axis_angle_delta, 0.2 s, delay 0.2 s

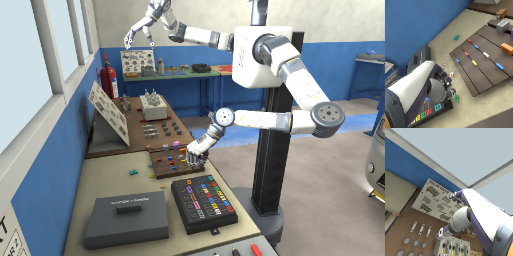R 595 -63 1261, 0 0 -100, 100 0 0, 96, tips 15 -12 123, 21 106 124, 4 106 125, -13 107 122, -28 104 102. L 415 359 856, 0 -1 -100, -100 -9 0, 9, tips 15 -29 124, 16 -63 124, 6 -44 74, -10 -40 65, -22 -39 59. Base. Camera 579 1133 1352, -17 -90 -39, -98 19 0

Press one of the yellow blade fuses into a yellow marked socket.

right position: 0.0 -0.1 0.0; rotation: 0.97 -0.07 -0.21 0.1; thumb: 0.0 0.0 0.0
left position: 6.1 -1.6 0.8; rotation: 0.01 0.00 1.00 27.6; gripper: 1.2; thumb: 0.0 0.1 0.1; index: -0.1 -0.3 0.2; middle: 0.0 0.0 0.0; ring: 0.0 0.0 0.0; little: 0.1 0.0 0.0
base: 0.0 0.0 0.0
